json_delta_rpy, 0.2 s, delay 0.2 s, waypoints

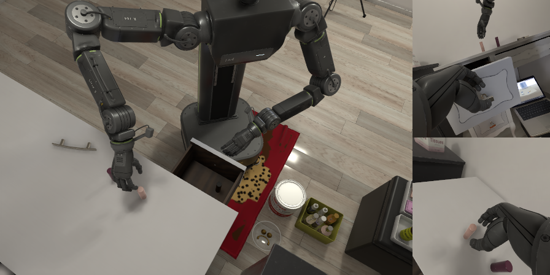R 468 -451 297, 11 22 -97, 90 -45 0, 39, tips 13 15 104, 18 66 105, 3 67 105, -10 66 102, -23 67 92. L 331 -112 113, -7 -63 -77, -61 64 -47, 28, tips 13 -19 104, 18 -60 105, 3 -60 105, -10 -60 102, -23 -62 92. Camera 828 -358 1131, -47 15 -87, 24 97 4

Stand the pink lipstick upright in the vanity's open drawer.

{"right": {"position": {"x": 23.1, "y": 2.6, "z": -38.1}, "rotation": {"roll": 0.0, "pitch": -0.1, "yaw": 0.0}, "grip": 0.41, "thumb": {"thumb_x": -0.1, "thumb_y": 3.2, "thumb_z": 0.0}, "index": {"index_x": 0.0, "index_y": -4.8, "index_z": 0.0}, "middle": {"middle_x": 0.0, "middle_y": -4.8, "middle_z": 0.0}, "ring": {"ring_x": 0.0, "ring_y": -4.8, "ring_z": 0.0}, "little": {"little_x": 0.0, "little_y": -3.3, "little_z": 0.0}}, "left": {"position": {"x": 0.2, "y": -0.2, "z": -0.1}, "thumb": {"thumb_x": 0.4, "thumb_y": -0.1, "thumb_z": -0.2}, "index": {"index_x": 0.0, "index_y": -0.2, "index_z": 0.0}, "middle": {"middle_x": 0.1, "middle_y": 0.4, "middle_z": -0.5}, "little": {"little_x": 0.0, "little_y": -0.7, "little_z": 0.4}}}
